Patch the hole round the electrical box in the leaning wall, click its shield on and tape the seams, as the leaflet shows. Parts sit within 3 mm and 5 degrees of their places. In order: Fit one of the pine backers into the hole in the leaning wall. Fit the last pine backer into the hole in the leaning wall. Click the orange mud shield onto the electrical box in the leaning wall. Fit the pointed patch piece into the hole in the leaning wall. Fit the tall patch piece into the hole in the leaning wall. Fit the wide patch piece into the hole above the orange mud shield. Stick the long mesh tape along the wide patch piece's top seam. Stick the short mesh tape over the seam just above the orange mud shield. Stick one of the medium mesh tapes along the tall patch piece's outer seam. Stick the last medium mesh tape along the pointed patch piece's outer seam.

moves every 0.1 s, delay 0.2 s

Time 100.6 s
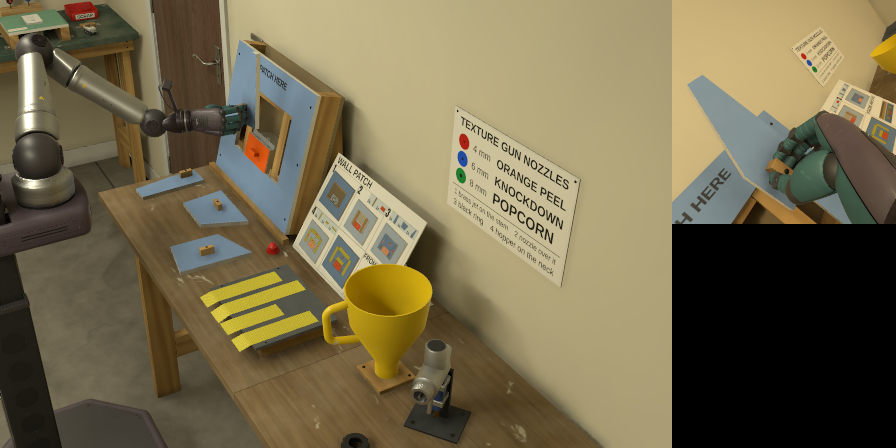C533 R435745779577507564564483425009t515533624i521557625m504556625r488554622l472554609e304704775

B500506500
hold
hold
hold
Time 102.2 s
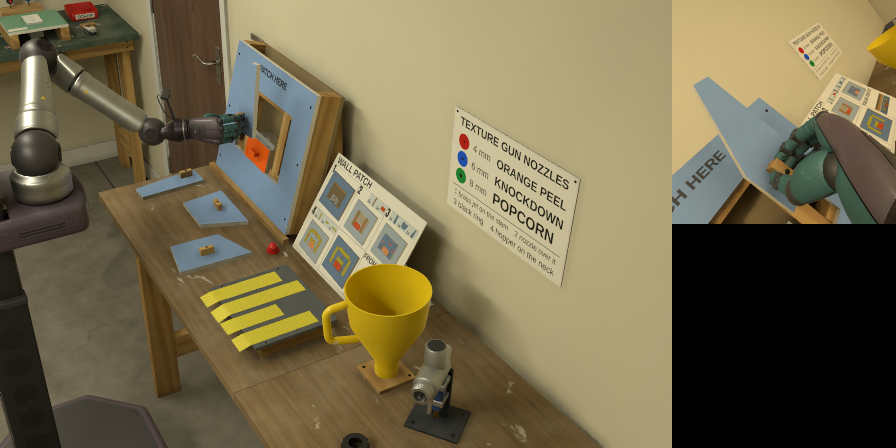C533 R434762781577506564564483425009t515533624i519557625m504556625r488554622l472554609e306714782

R515567503e525556513
R518561505e528551508
R520548507e525539505
R519536507
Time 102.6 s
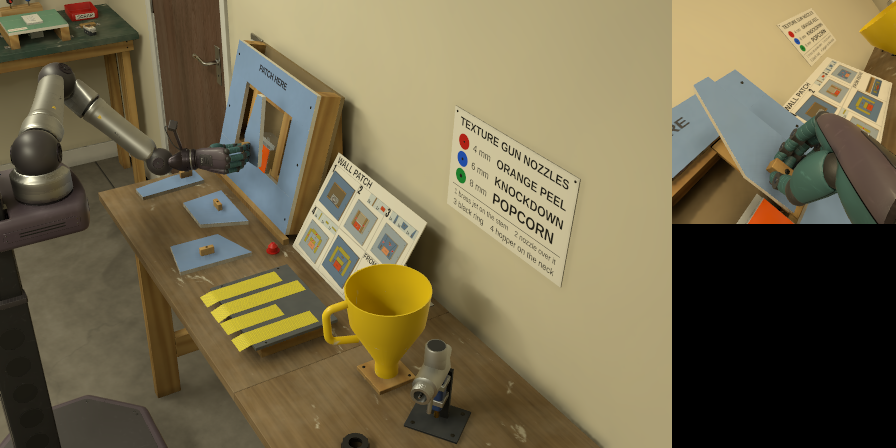C533 R438781782576506564564483425009t515533624i519557625m504556625r488554622l472554609e314733787

R515521506
R511513504
R506505502
hold
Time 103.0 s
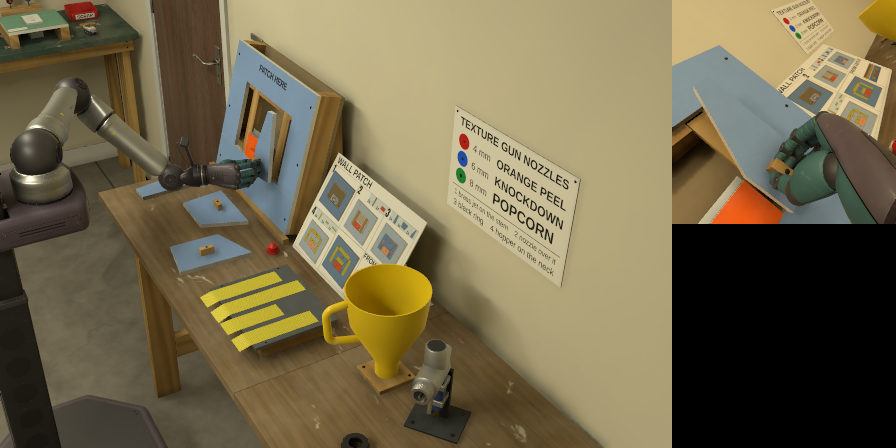C533 R444791785576506564564483425009t515533624i519557625m504556625r488554622l472554609e320741787

hold
R500499499
Rt500520493i501486494r500499500
hold
R502499499501499500500
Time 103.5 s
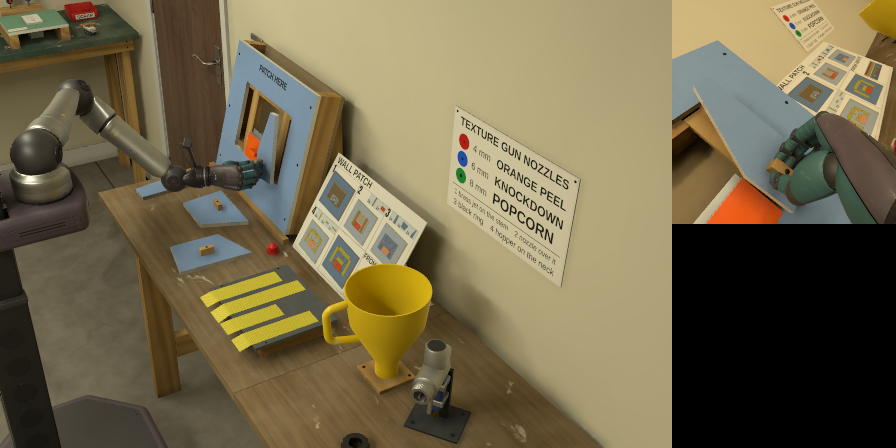C533 R445792785576507564565483426009t515533624i520557625m504556625r487554622l472554609e321741787

R505499501502499501500
R509500502503500502500
R510500503504500503500
R509501502503501502500
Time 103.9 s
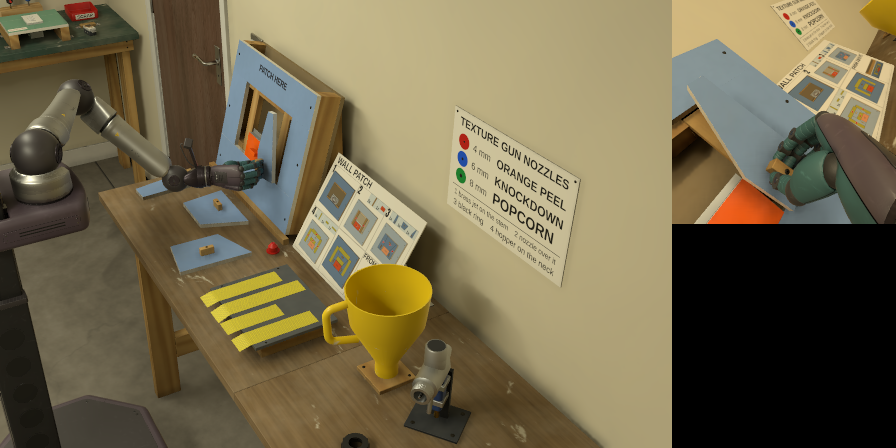C533 R446792786576506565565485426009t515532624i521557625m504556625r487554622l472554609e322741787

R506502500502502501500
R504503499500504500500
R503503500499506500500
R502502503499507499500t501520493m501495498e502499500
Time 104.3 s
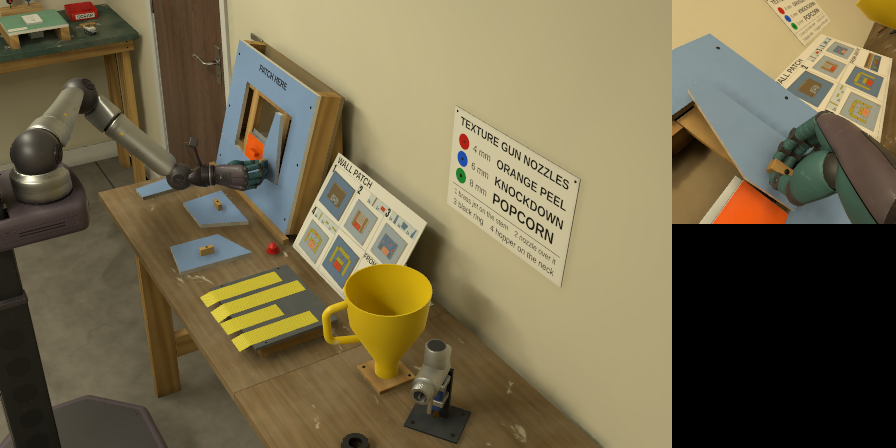C533 R448792787577506564564488424009t515532624i521556625m504555625r487554622l472554609e325740787

R502501504498508499500
R502500505498507500500
R503498505497506503500
R504498504497503504500
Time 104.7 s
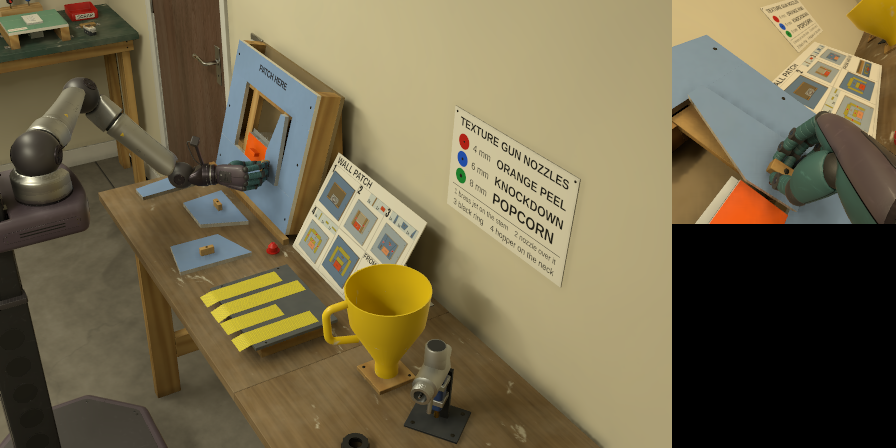C533 R450793788582508556557486419009t515532624i521556625m505555625r487554622l472554609e326739787

R505498504497501505500
R506498503497500505500
R507498504498500505500m500496499
R508499505
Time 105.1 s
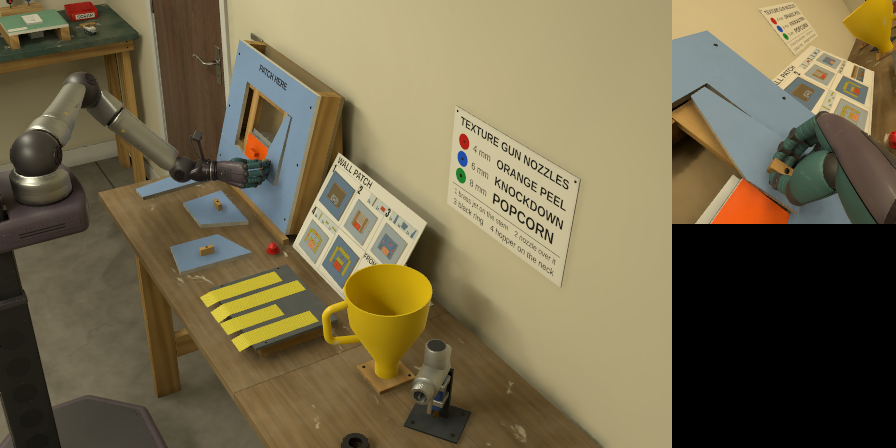C533 R450793789583513554556486418008t515532624i521556624m505555625r487554622l472554609e327735787

R509500505499500502500
R509500505
Rt502522492i499491497m499496498r500497499
hold
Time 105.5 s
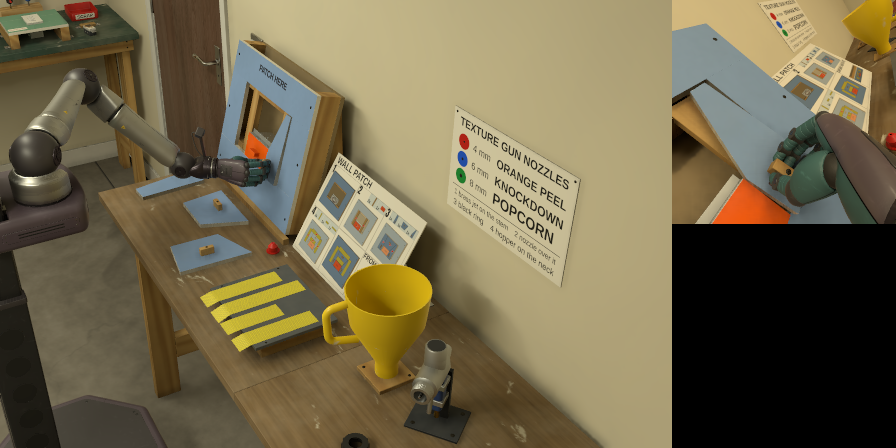C533 R451793789583517553556487418008t515531624i521555624m505554624r488553621l472554609e328733786

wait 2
R505500503
R503500501
R501499500
R501498499501500500500
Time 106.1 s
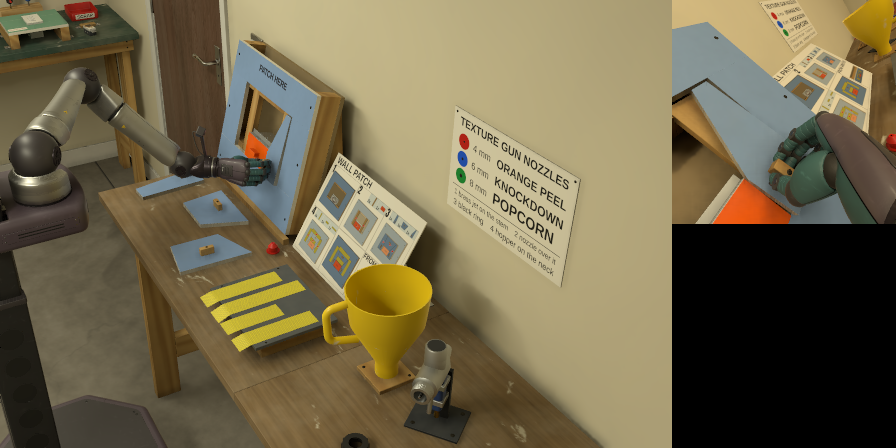C533 R451793789583518553556486418008t515531624i521556624m504554624r487552621l472554609e328732786

R501497499501501500500e499498500
R501496500e499498500
R501496500502502500500e500498500
R502496500
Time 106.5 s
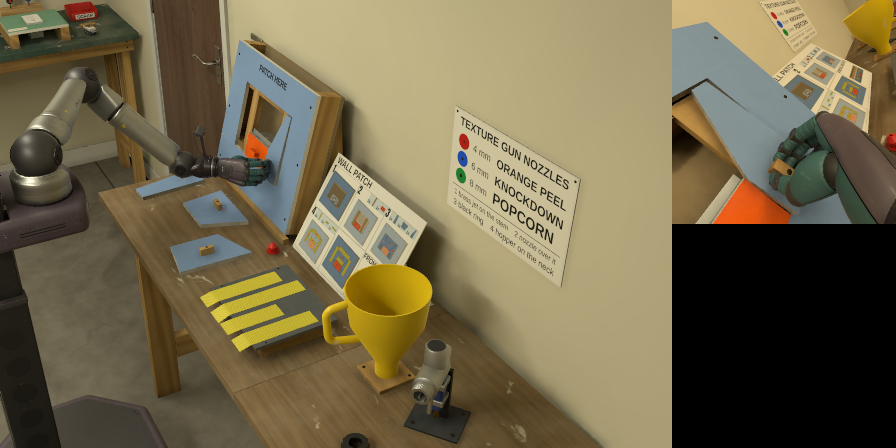C533 R451793789583518553555487418009t515532624i521556625m504554624r487553621l472554609e328732787

R503498501502501499500
R504500501502501498500
R505501501502500497500
R506502502502500497500
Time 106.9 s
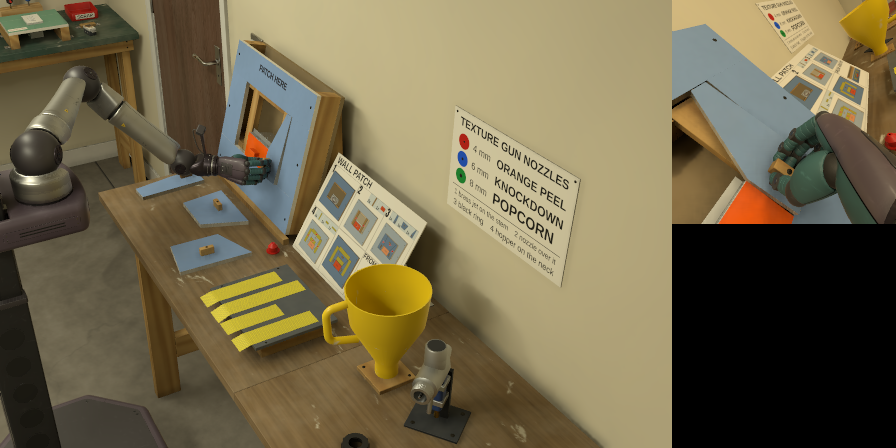C533 R451792789584516552554488417009t515532624i521556625m504555624r487553622l472554609e328731787

R504502500502500497500
R502501500502500497500
R502501500t502521493m501495498r501496499
R503501501
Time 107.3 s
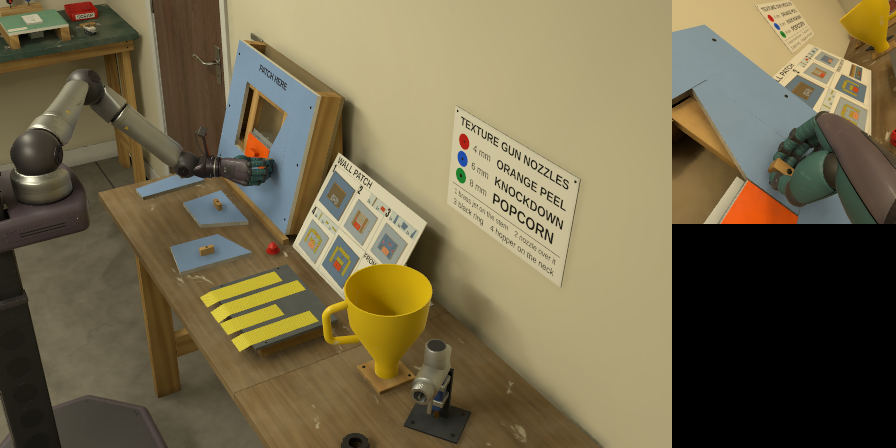C533 R453793790584513552553488416009t515532624i521556625m504555624r487553622l472554609e329734787

hold
hold
R503500501
hold
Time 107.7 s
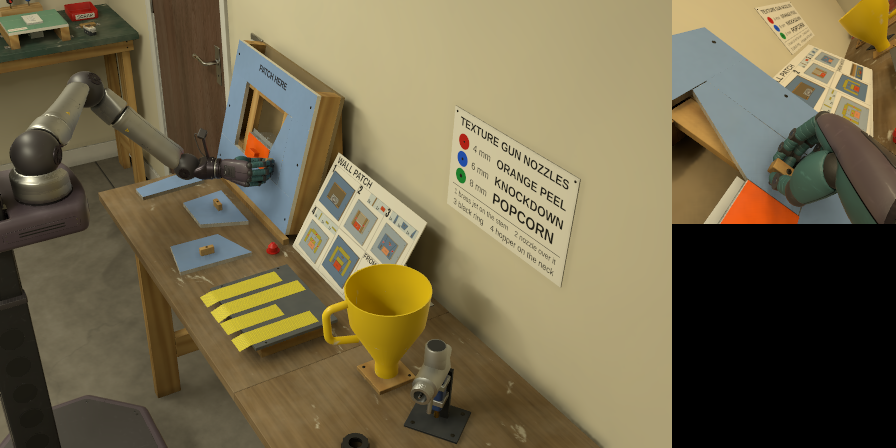C533 R453793790585511552553488416009t516532624i521556625m505554624r488552622l472554609e330735787

hold
R502500500
R501499500
R500499499
Rt501516495i500493497m500497498r500498499
Rt500506498i500497499m500499499r500499500
Rt500499500i500501500m500501500r500501500l500501500
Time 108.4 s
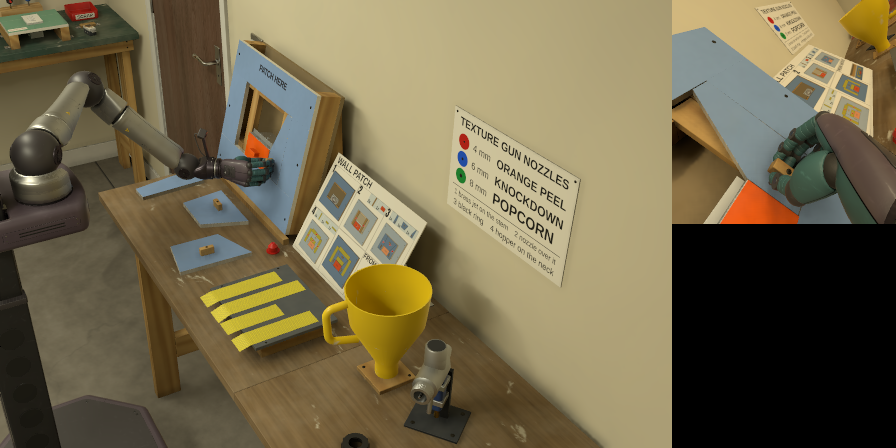C533 R453793790585511552553488416009t516531624i521556625m504555624r487552622l472554609e329735787

Rt500497500i500503500m500503500r500503500l500504500
Rt500495500i500505500m500505500r500506500l500506500
Rt500488500i500515500m500517501r500520500l500516500
Rt500491500m500520501r500520500
Rt500495500i500509501m500520501r500518499
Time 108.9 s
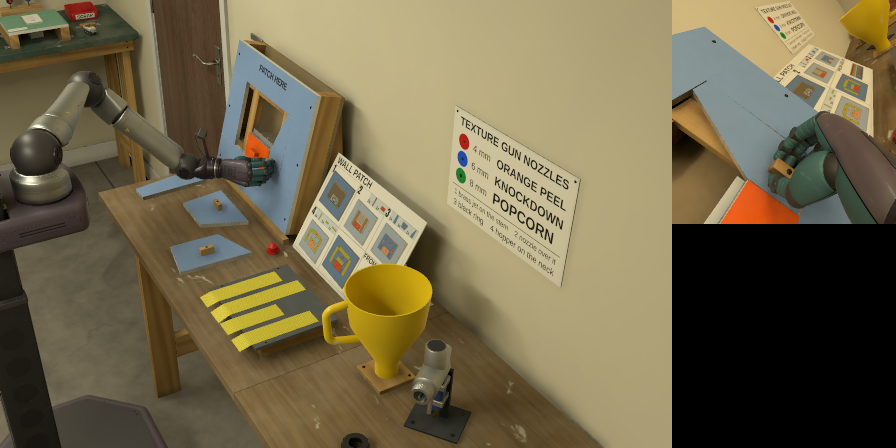C533 R453793790585511552553488416021t516525624i521563625m504560624r488558621l472561610e330735787

Rt499500500m500515501r501515499l500507500
Rm499510501r500505500l500505500
R499499498m499506502r500499501
R492497494499500500500t500501500m499503502r500494501
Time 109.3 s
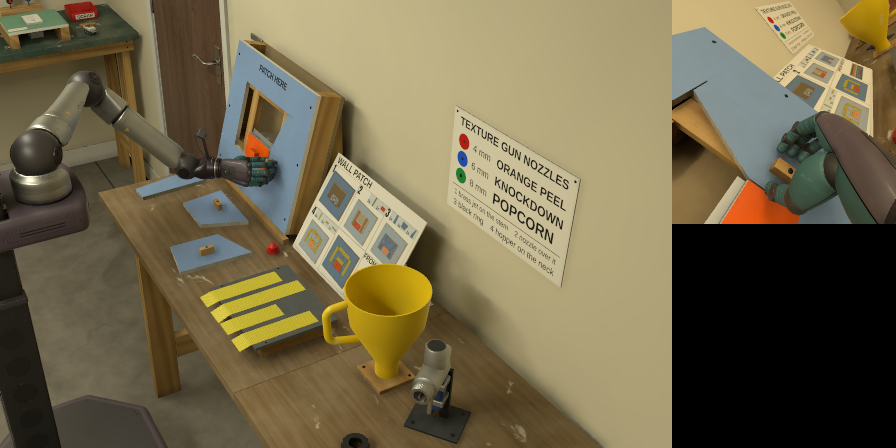C533 R453793790585511552553488416039t515521624i521572626m505577624r488578620l472572610e329735787

R484495489497499500500t500504500i500497500m500500502r500496501l500497500
R476492487491498499500t500502500m500501500r500495500l500497500
R472491487485497498500t501509499i500494499m500497499r500496500e471498501
R472491490476496497500t500502500i500499500m500495500e468501501
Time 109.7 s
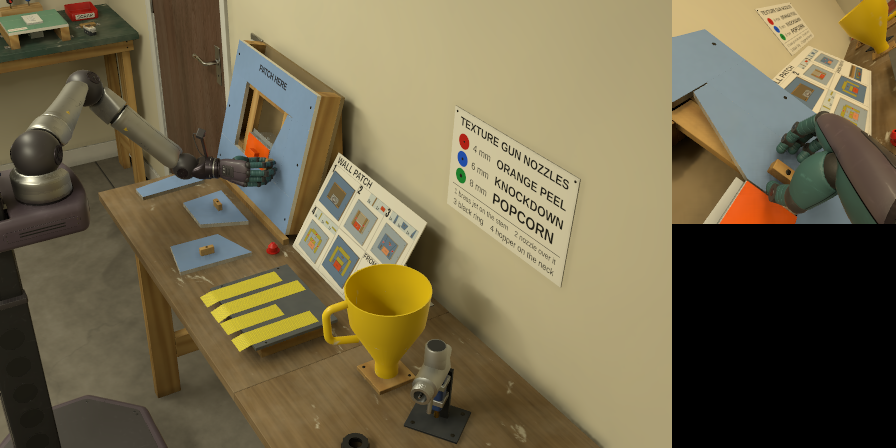C533 R450792789584512552554486417037t515523624i521570626m504580626r488574622l472573609e326733787

R474493495470494496500t500502500i500499500m500499500e470507500
R475495501466492496500t500508498i500496499m500497500e470508499
R474497505465491496500t500498500i500501500m500495500e469508498
R473497510465489497500m500495500e466506497
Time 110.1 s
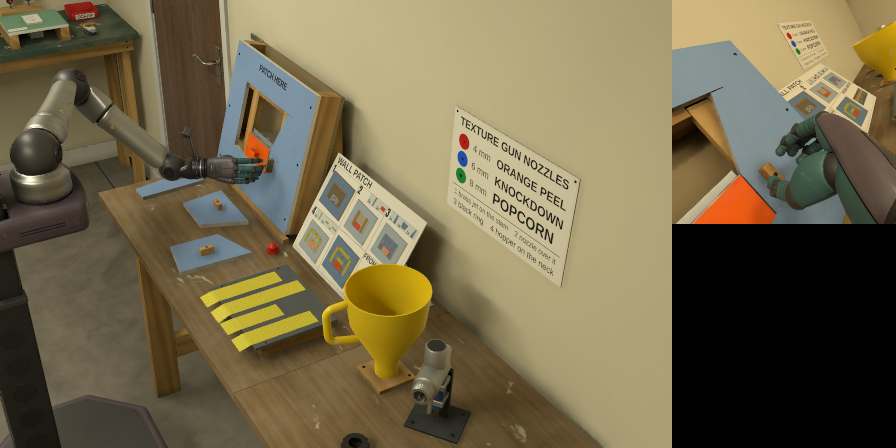C533 R441790786582524552557464426031t515526624i521568626m504577625r488570621l473572609e316734787

R470498514465488497500m500495500
R469500518465486497500m500496500
R468502521466485497500
R467503524467483498500
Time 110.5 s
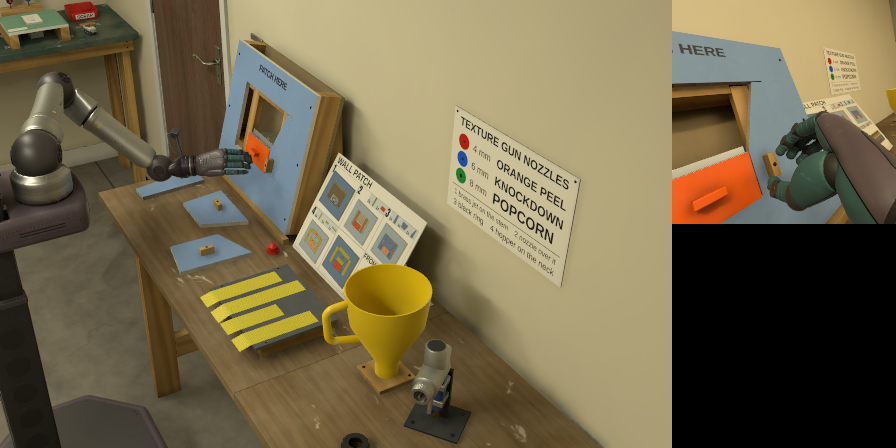C533 R431790791576543548563435458030t515525624i521568625m504571625r488570621l473572609e305736786

R467504526468482498500e470499492
R467505529468480499500e473495492
R466507530469479499500e476491492
R466508532469478500500e482486492
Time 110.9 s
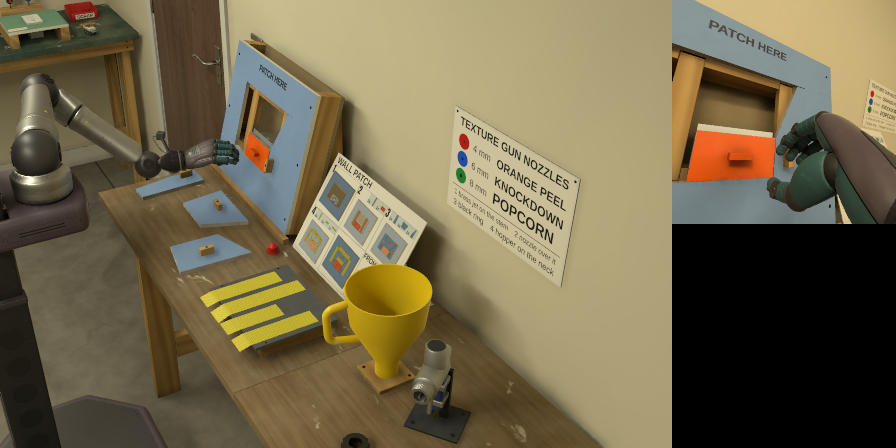C533 R421792798570557544566425493029t515525624i521568625m504569625r488570621l473572609e295736783

R466509533471477500500e486481493
R467509535472475501500e493474495
R467510535473474502500
R467511536473473503500
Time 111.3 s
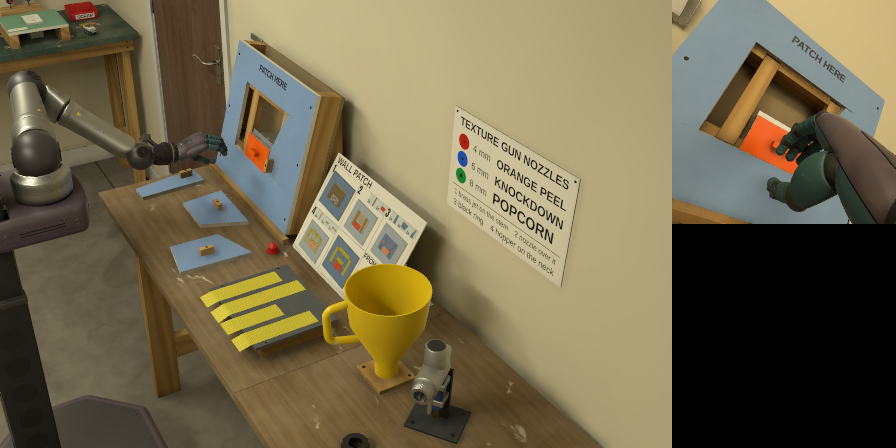C533 R410795809560571537562430534029t515525624i521568625m504569625r488570621l473572609e290730781

R468512535474472503500
R470513535475471504500
R471514534477471504500
R473514532478470505500e534467499
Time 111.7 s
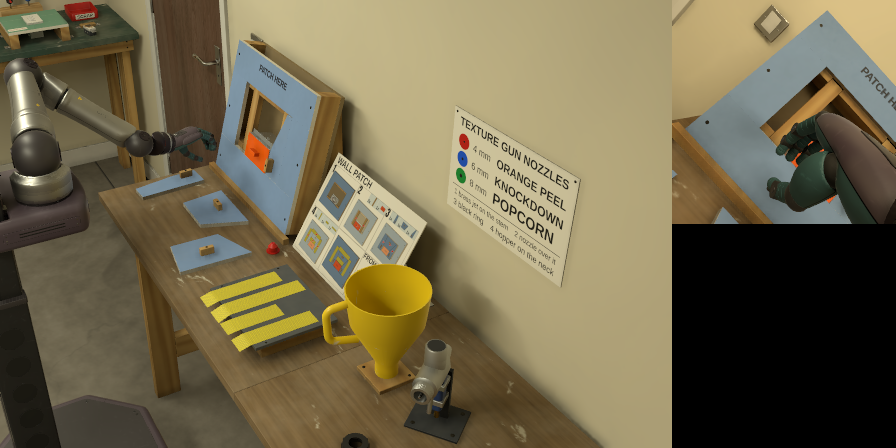C533 R399800820547583530548447570029t515525624i521568625m504569625r488570621l473572609e294719780

R474515531479469506500e538470499
R476515529480468507500e543476500
R478517528481468508500
R481517525483467508500
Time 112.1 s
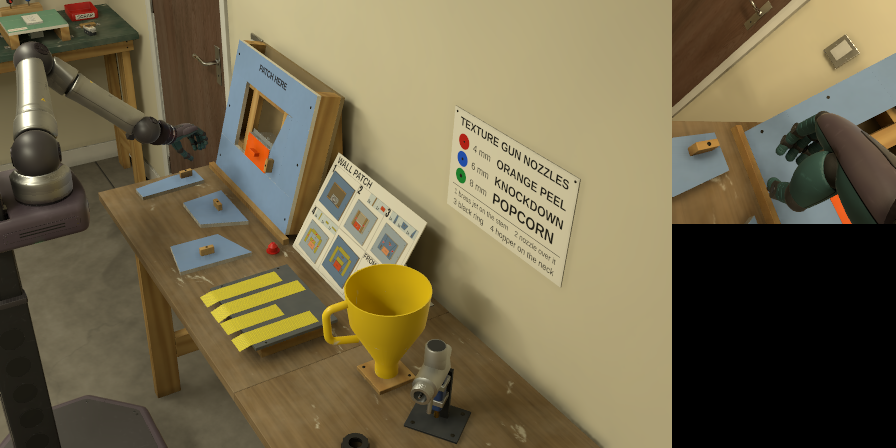C533 R390805831534592522523470593029t515525624i521568625m504569625r488570621l473572609e305709780

R484517522484467509500e544504505
R487518518485467510500
R490519514486467511500
R492519510488468511500
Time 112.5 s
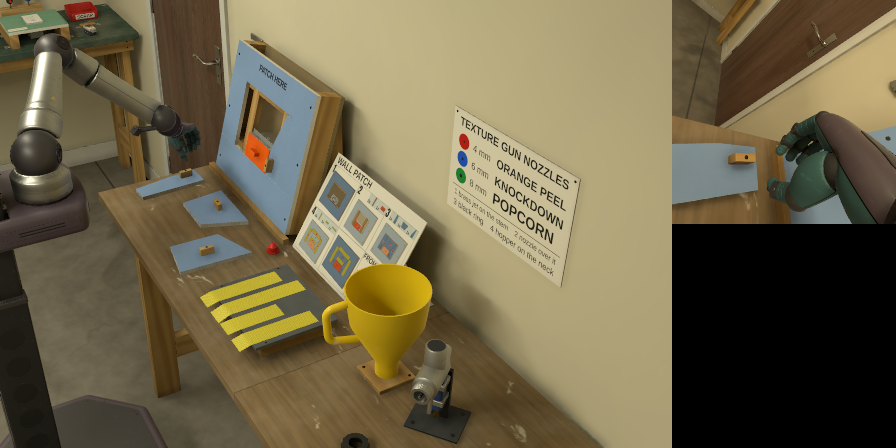C533 R383811840519597513489489599029t515525624i521568625m504569625r488570621l473572609e319708781

R496517506490471510500
R497513503493477508500
R498509501495484506500
hold
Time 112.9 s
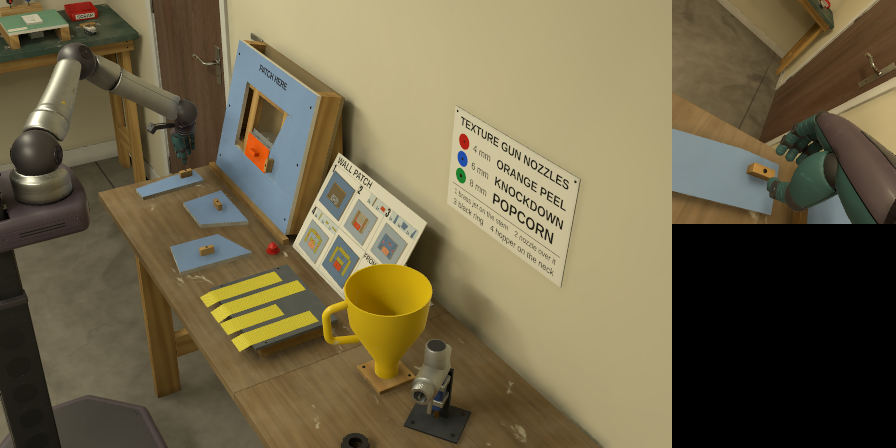C533 R380818844505600503456499590029t515525624i521568625m504569625r488570621l473572609e332717783

R499502499499496502500
hold
hold
hold
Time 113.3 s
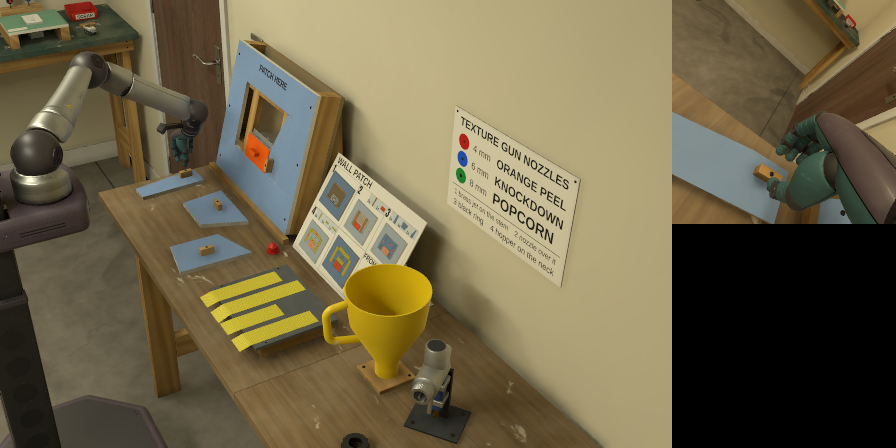C533 R380820844500600500446500584029t515525624i521568625m504569625r488570621l473572609e335720784

hold
hold
R500508499
R500517499
R500525499
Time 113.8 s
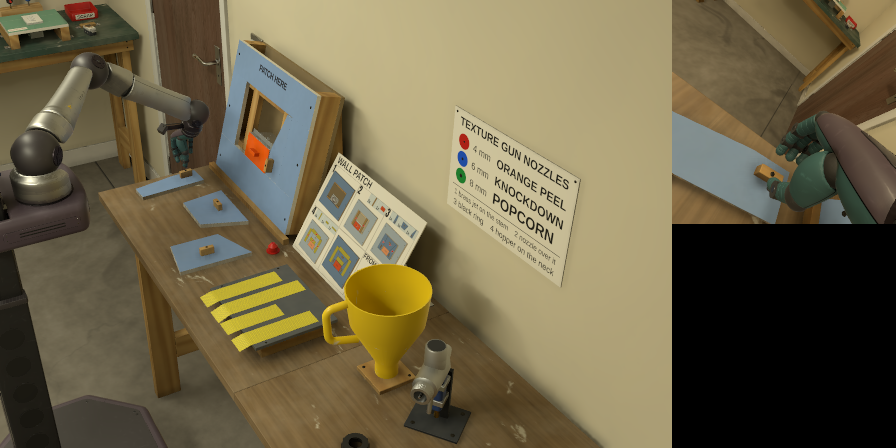C533 R380820844500600500446500584029t515525624i521568625m504569625r488570621l473572609e335721784

R500526499
R500522498
R500515499
hold
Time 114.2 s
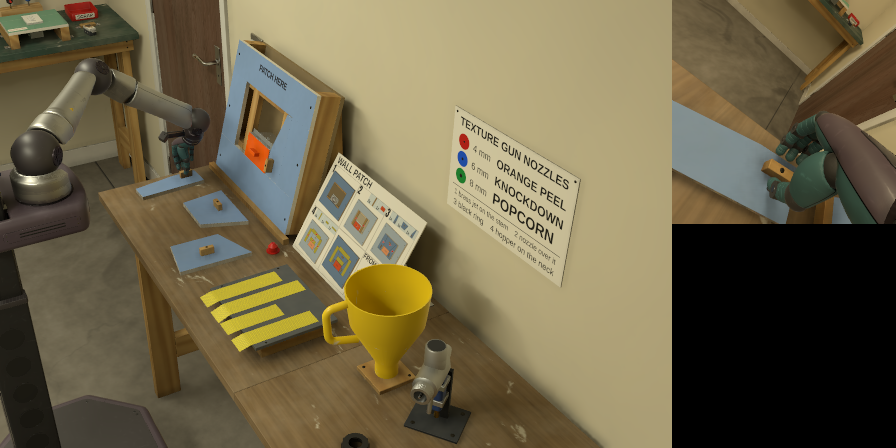C533 R380828844500600500446500584029t515525624i521568625m504569625r488570621l473572609e337726784

R500503499
hold
Rt500504500i500495500m500495500r500495500l500495500
hold
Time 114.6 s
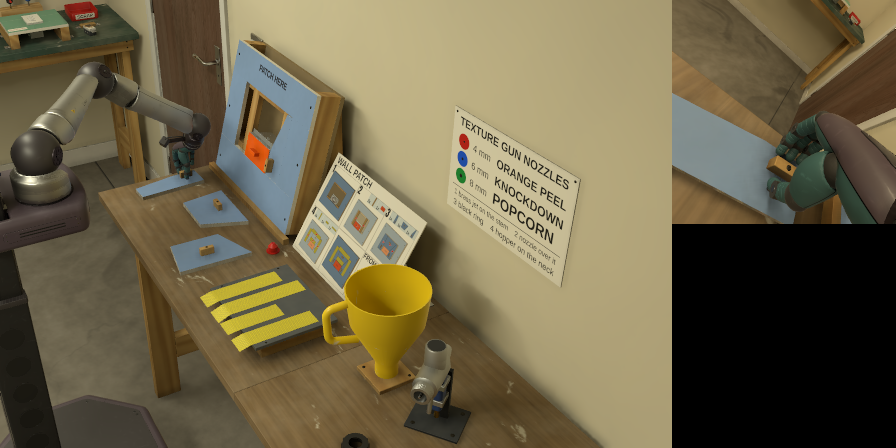C533 R380831844500600500446500584029t515525624i521568625m504569625r488570621l473572609e338728785

Ri500494500m500495500r500495500l500495500
Rt500503500i500494500m500495500r500495500l500494500
Rt500503500i500494500m500495500r500495500l500494500
Rt500503500i500494500m500495500r500495500l500494500
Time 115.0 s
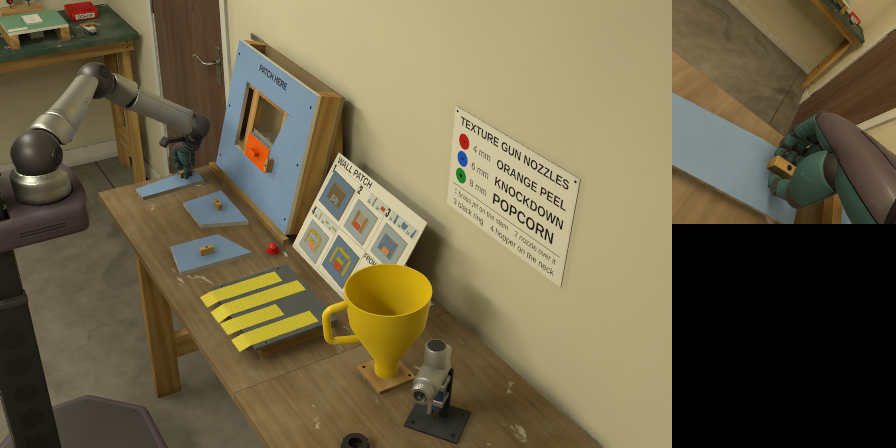C533 R380831844500600500446500584019t515529624i521562626m504563625r488564622l472566609e338728785

Rt500503501i500494500m500495500r500495500l500494500
Rt500504501i500499500m500495500r500495500l500494500
Rt500499500m500494500r500495500l500494500
Rt500504499i500497499m500499499r500493500l500494500
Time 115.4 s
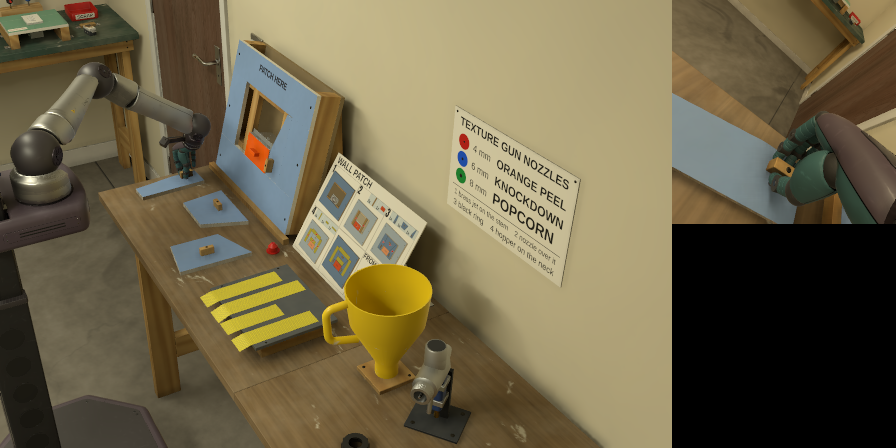C533 R380831844500600500446500584012t515531625i521557626m504557626r488558622l472558610e338728785

Rt500512496i499492497m500498498r500493500
Rt501521493i499488496m501497497r500498499
R499498498t502526491i499487496m501495498r500497498
R499492499r500496498
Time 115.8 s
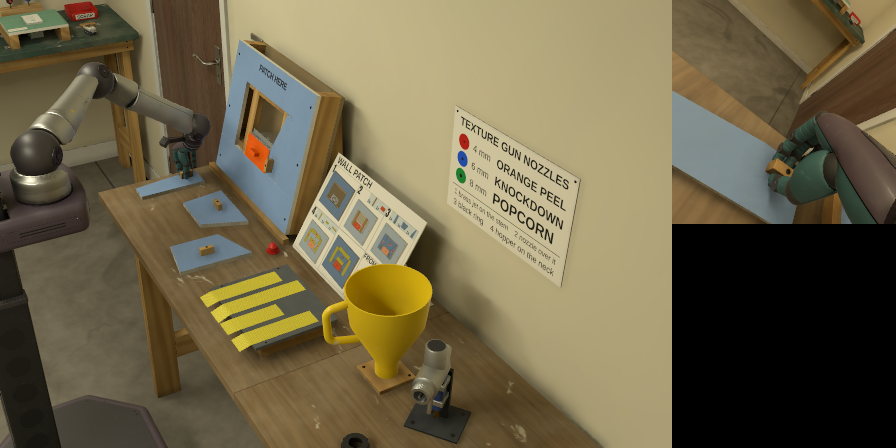C533 R380831844500600500446500584010t515531625i521555625m504556625r487554623l472552610e338728785

R499484499i499487495r501497498
R499475499r501496498
R499470499
R499472499r500498499
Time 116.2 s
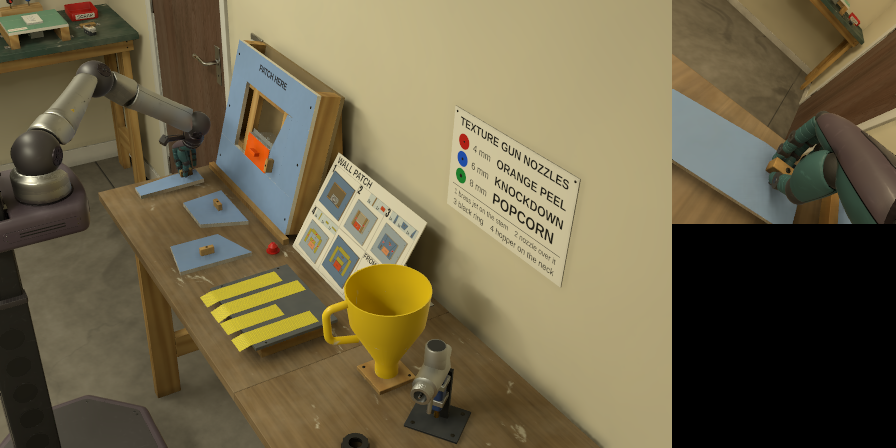C533 R380827844500600500446500584009t516532625i521556626m504555625r488554621l472552610e337725784

R499478499
R500487498499500500500
hold
hold
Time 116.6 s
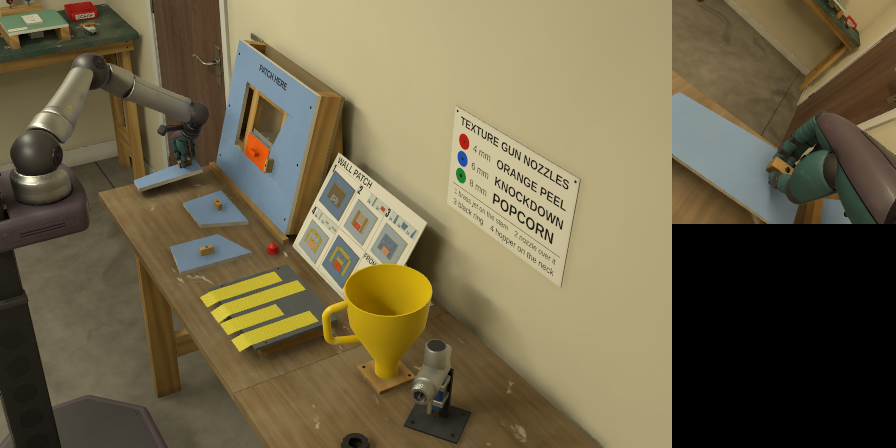C533 R380820844500600500446500584008t516532625i520556626m504555625r487553621l472552610e335720784

hold
R500485499503502500500t500523491i500485494m500496498e495492499
R500473500507505500500e492481496
R499462499513511500500e488467492
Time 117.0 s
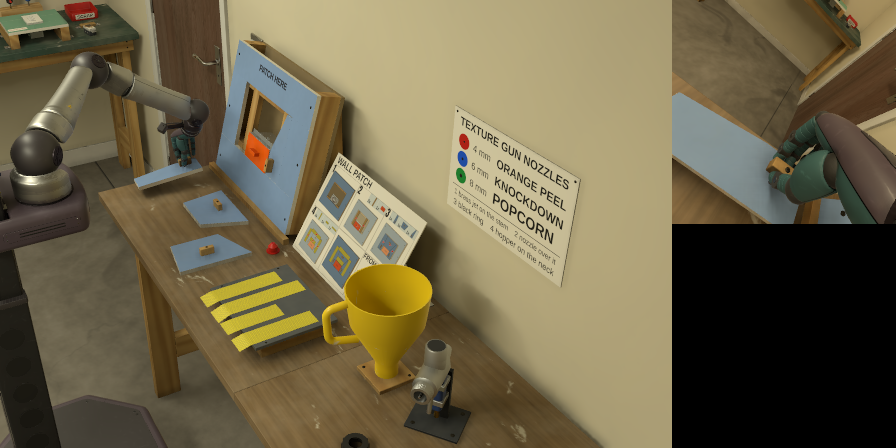C533 R380818844500600501447499585008t516532625i522556626m504555625r487554621l472552610e335720784

R498461496517516501500e487460488
R497465491521521502500e487459486
R497472487522524503500
R497478484523526505500
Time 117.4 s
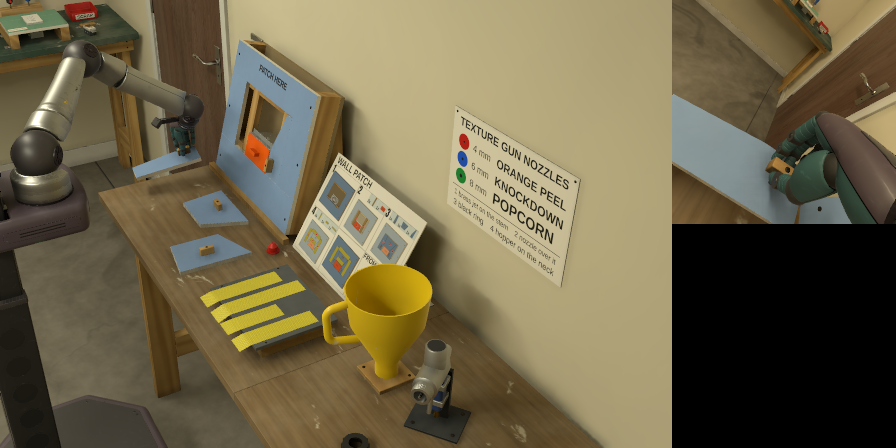C533 R380806844501598520463481591008t516532625i523556626m504555625r487554621l472552610e331708780

R496482482523526508500
R498485480523526510500
R499486479523526512500
R501488479522527514500e504497498
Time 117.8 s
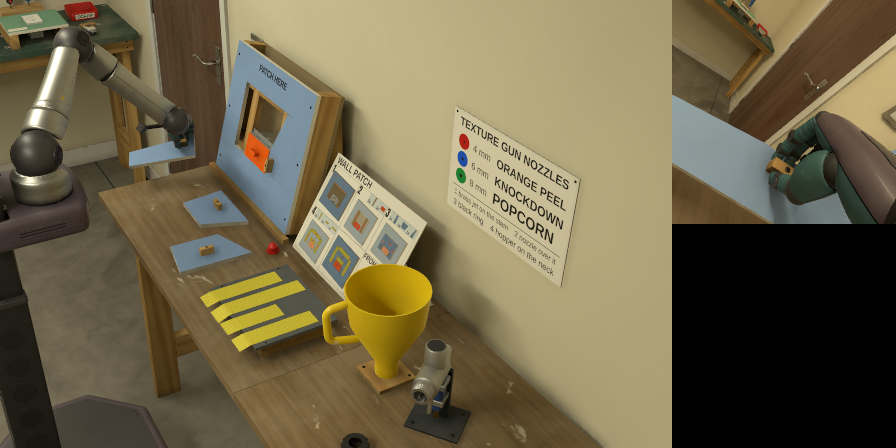C533 R379800840502591542489459590008t516532625i523556626m504555625r487554621l472552610e329699776

R502488479522527515500
R503489478520527515500
R504490478519527515500
R506491478518528516500
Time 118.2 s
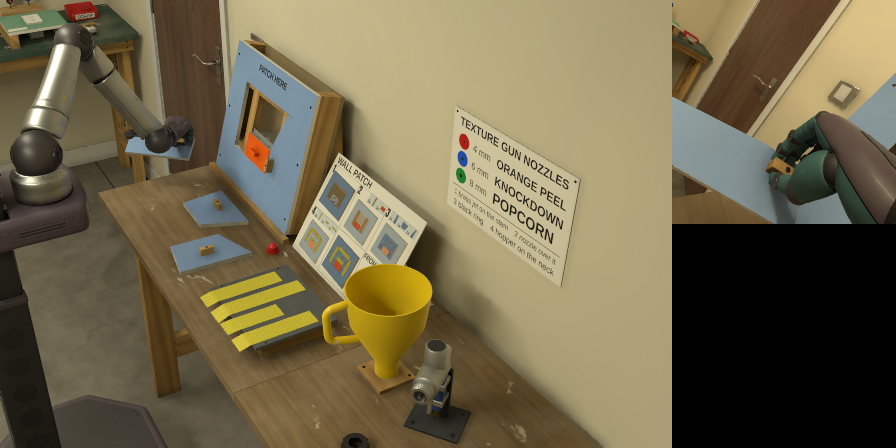C533 R379796834505577563526438574009t515532625i523556626m504556625r487555622l472552610e331698775

R507491479517529516500t501523492m500497499
R509492480516530516500
R509491481515531515500e498497498
R511492481514531513500e496496498
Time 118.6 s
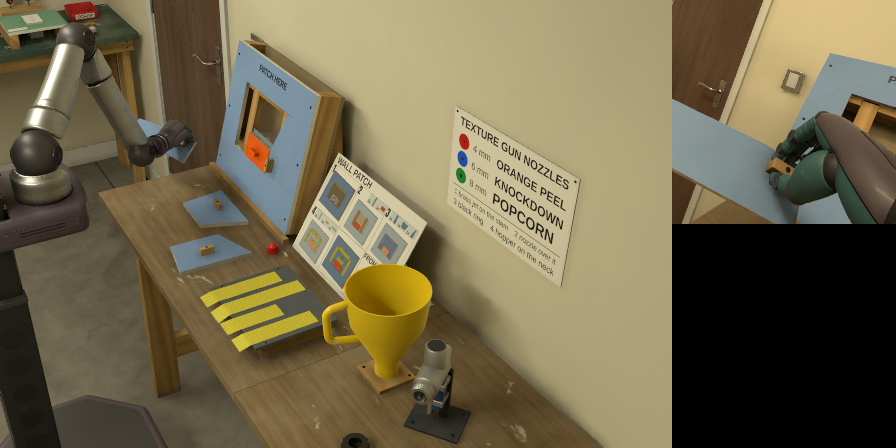C533 R382793829514567573554433551009t515532625i523555626m504556625r487555622l472552610e332696775

R512492483514532512500e495496498
R514492485514533510500e496497498
R516492487514533509500e497498499
R518493488514534507500
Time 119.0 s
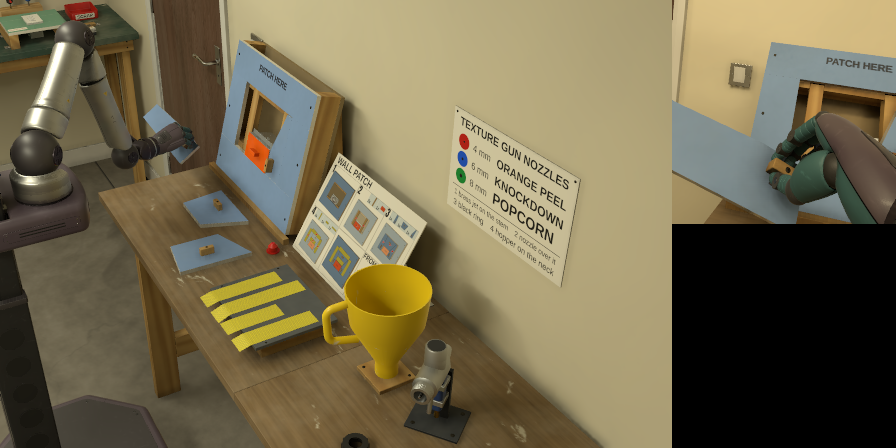C533 R386791824531558575576437517009t515532625i523555626m504556625r487555622l472552610e331695774

R520493490515534506500
R521495493515534504500t502523492r501495498
R523495495516533502500
R525497498518532499500
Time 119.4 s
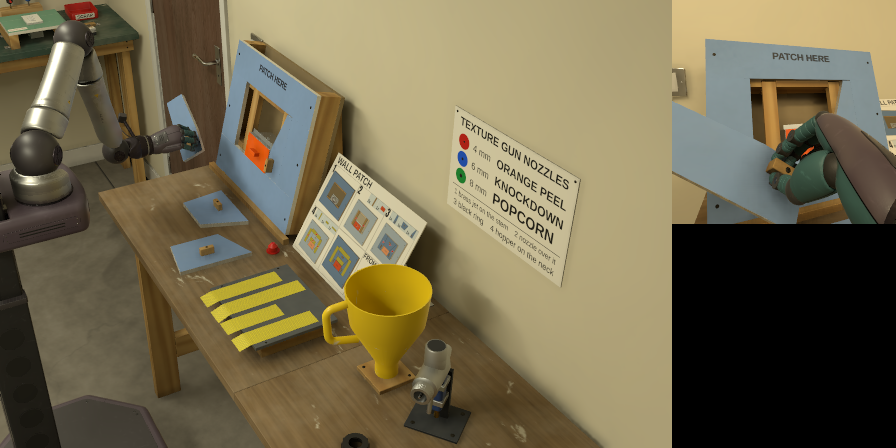C533 R395788820558548566578444472009t515532625i523555626m504556625r487555622l472552610e331696774

R527498501519531497500
R529501505522530496500
R530503508523528495500
R531506511526524494500
